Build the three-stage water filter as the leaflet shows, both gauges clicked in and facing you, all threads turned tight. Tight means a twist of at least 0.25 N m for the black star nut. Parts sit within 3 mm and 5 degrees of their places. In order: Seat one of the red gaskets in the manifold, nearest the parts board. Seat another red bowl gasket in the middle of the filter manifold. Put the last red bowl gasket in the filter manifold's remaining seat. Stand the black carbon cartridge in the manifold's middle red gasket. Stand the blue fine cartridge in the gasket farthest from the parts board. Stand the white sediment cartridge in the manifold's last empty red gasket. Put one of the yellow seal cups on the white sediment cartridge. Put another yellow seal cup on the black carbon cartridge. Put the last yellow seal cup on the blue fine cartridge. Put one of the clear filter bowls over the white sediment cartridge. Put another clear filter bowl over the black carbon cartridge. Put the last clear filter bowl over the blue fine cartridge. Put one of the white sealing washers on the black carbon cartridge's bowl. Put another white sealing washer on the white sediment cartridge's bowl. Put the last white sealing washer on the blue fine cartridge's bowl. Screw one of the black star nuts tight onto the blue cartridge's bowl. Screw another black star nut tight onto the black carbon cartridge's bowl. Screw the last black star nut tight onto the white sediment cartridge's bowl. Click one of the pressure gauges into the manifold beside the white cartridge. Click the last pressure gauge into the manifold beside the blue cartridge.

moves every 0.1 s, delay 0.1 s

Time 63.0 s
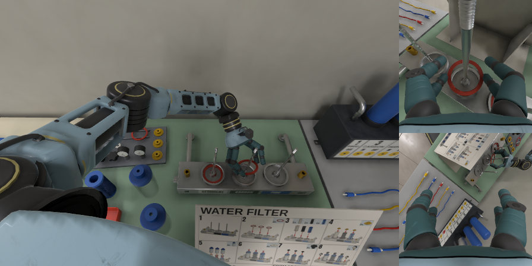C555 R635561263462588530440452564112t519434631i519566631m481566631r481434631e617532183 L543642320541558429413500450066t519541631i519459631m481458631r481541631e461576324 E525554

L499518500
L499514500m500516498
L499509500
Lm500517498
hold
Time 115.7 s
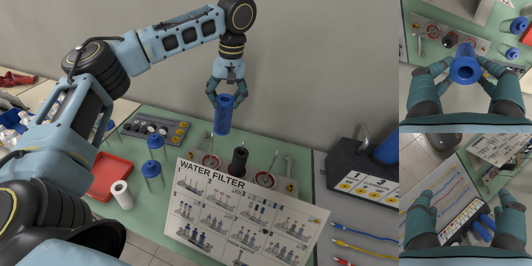C545 R638564239468588535451452573112t519434631i519566631m481566631r481434631e608535162 L522577364500600500401500510037t519526630i519473631m481474630r481527631e451541335 E534545

L570500476500525499500e566494489
L570500476500525499500e567492482
L569499476501525499500
L565501477501524499500
L558504479501521499500
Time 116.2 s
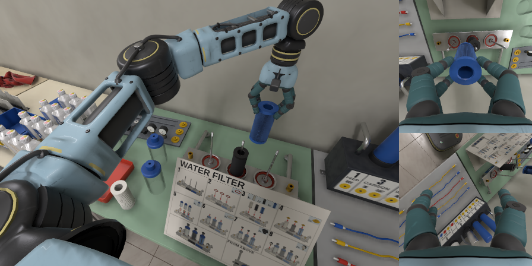C545 R638564239468588535451452573112t519434631i519566631m481566631r481434631e607535162 L548578356499600499409500541037t519526630i519473631m481474630r481527631e478539330 E534545

L542511485500516499500
L524516491t499487497i501523492m501522493r501477492
L509514497501504499500
hold
L498502500
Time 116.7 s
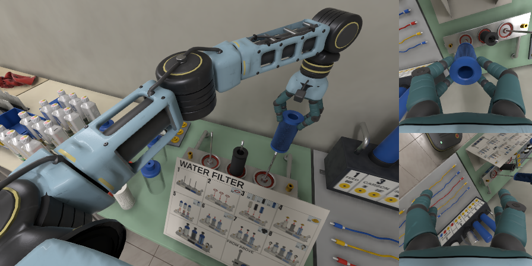C545 R637564239467588535451452573112t519434631i519566631m481566631r481434631e607535163 L565582351500600499419500559037t519526630i519473631m481474630r481527631e495540322 E534545

hold
hold
hold
hold
L496500500
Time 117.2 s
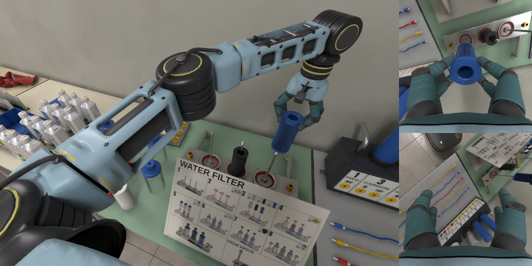C545 R638564239467588536451452573112t519434631i519566631m481566631r481434631e607535162 L566582351500600500419500559037t519526630i519473631m481474630r481527631e495541322 E534545

L495500500
hold
hold
hold
L498499499
hold
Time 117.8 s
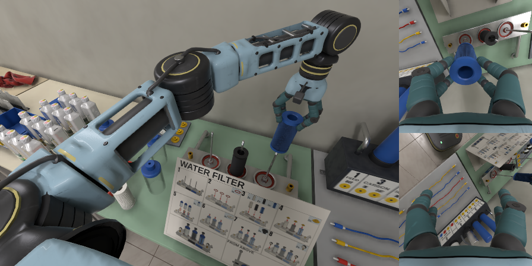C545 R638564239467588535451452573112t519434631i519566631m481566631r481434631e607535162 L565583351500600500419500559037t519526630i519473631m481474630r481527631e495541322 E534545

hold
L498506498
L499514497
L499527497
L499538498
L498548499
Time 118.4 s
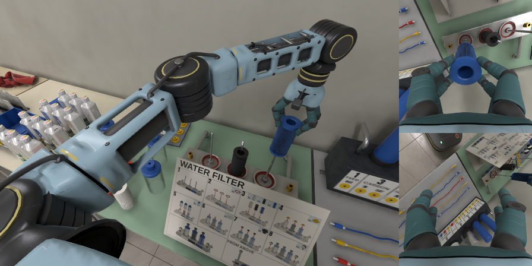C545 R638564239467588535451452573112t519434631i519566631m481566631r481434631e607535162 L565588351500600500419500559037t519526630i519473631m481474630r481527631e494543323 E534545

L498553500e498524504
L498556499e500525502
L498556499e502524500
L498556499
L498555499
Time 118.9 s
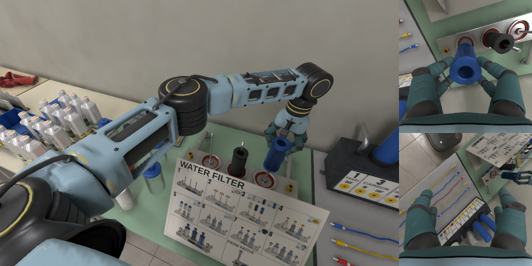C545 R638564239467588535451452573112t519434631i519566631m481566631r481434631e607535162 L565610351500600500419500559037t519526630i519473631m481474630r481527631e493553325 E534545

L498551499
L498545499
L498535499
L498525500
L498518499
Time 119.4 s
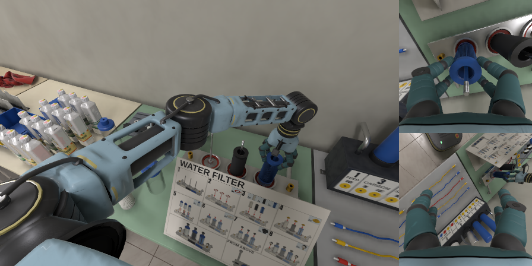C545 R638564239467588535451452573112t519434631i519566631m481566631r481434631e607535162 L565629351500600500419500559037t519526630i519473631m481474630r481527631e494562323 E534545

L498513499t499489497i501520494m501518494r501481494
L498508499t499492499i501516496m501514496r501485496
Li501516496m501515496r501485496
Li501516496m501515496r501485496
Lt500491498i501516496m501515496r501484496
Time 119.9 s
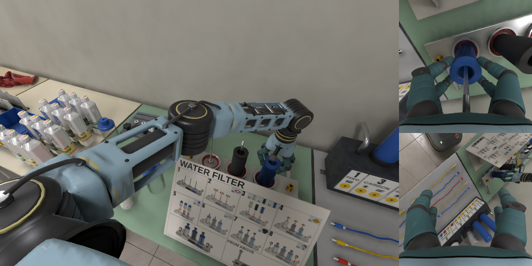C545 R638564239467588535451452573112t519434631i519566631m481566631r481434631e607535162 L565634351500600500419500559038t519527631i519473631m481474630r481527631e495565322 E534545

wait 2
L498500499t500496499i501508498m501507498r501492498
Lt499500500i500501500m500499500r500500499
Lt500502500i500498500m500498500r500502500
Lt500504500i500496500m500496500r500504500
Lt500508500i500492500m500492500r500507500
Lt500508500m500491500r500508500
Lt500505500m500494500r500505500
Li500498500m500498500
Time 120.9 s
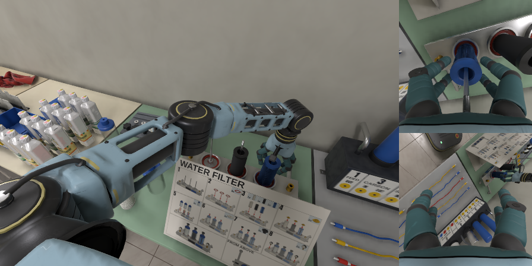C545 R638564239467588535451452573112t519434631i519566631m481566631r481434631e607535162 L565634351500600500419500559052t519535631i519466631m481466631r481534630e495565322 E534545

hold
hold
L498493500
L498485500
L498472500
L498461499t500504500i500496500m500496500r500504500e499479506
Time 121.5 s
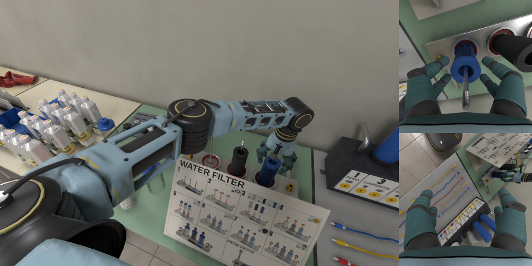C545 R638564239467588535451452573112t519434631i519566631m481566631r481434631e607535162 L565631351500600500419500559056t519536631i519464631m481464631r481536630e495564322 E534545

L498448499
L496439499500501500500i500496500
L485437498499504500500
L471444497499508500500
L453461494499513500500
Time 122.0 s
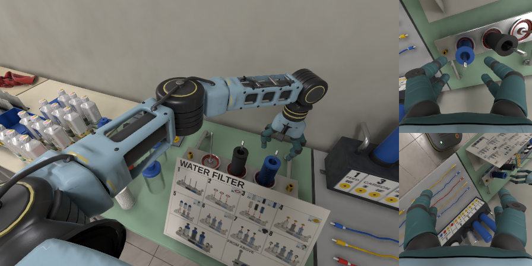C545 R638564239467588536451452573112t519434631i519566631m481566631r481434631e607535163 L563610350500600500421500561063t519540631i519460631m481460631r481540630e491554326 E534545

L438479493500516501500
L429492492500519501500e429495522
L426498491499520501500
L426500490499520501500
L426500490499520501500
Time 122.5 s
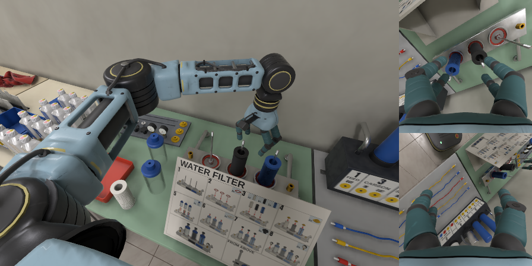C545 R638563239467588536451452573112t519434631i519566631m481566631r481434631e608535162 L539602347501600501437500578064t519540631i519460631m481460631r481540630e466549335 E534545

L426500490499520501500
L426501491499520501500
L426501491499520501500
L426501491499520501500
L426501491499520501500e434501473
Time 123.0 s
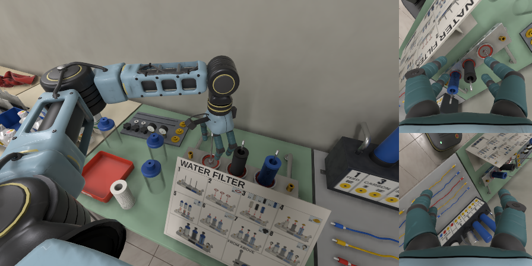C545 R638564239467588536451452573112t519434631i519566631m481566631r481434631e608535163 L511602343501600501461500592064t519540631i519460631m481460631r481540630e437551333 E534545

L426501491499520501500e435499466
L426500490499520501500
L427500490499520501500
L427500490499520501500
L427501491500520501500
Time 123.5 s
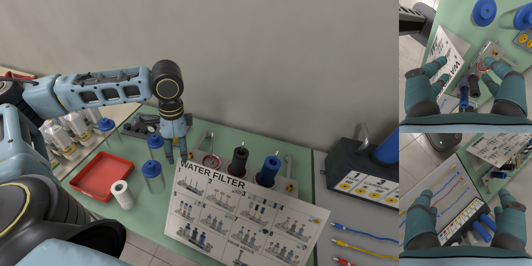C545 R638564239467588536451452573112t519434631i519566631m481566631r481434631e608535163 L482603339501600500487500599064t519540631i519460631m481460631r481540630e410552319 E534545

L426501491500520501500
L426502491500520501500
L427505490499520501500e467503432
L429511491499520501500e474504433
L434523491500519501500e482503439
